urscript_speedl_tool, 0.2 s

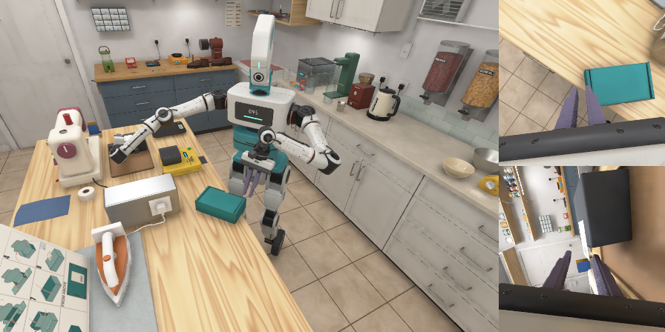R -719 781 1271, -41 18 90, -20 94 -28, 45. L 21 728 797, -24 94 -24, -91 -14 38, 16. Base. Camera 874, 2 59 80, 100 -4 0

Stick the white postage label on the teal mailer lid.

speedl(in_tool([-0.005, -0.002, 0.062, 0.02, 0.00, 0.01]), a=5) # right
rq_move(166) # right
speedl(in_tool([0.000, 0.000, 0.000, 0.00, 0.00, 0.00]), a=5) # left
rq_move(223) # left
set_base([0.000, 0.000, 0.00])
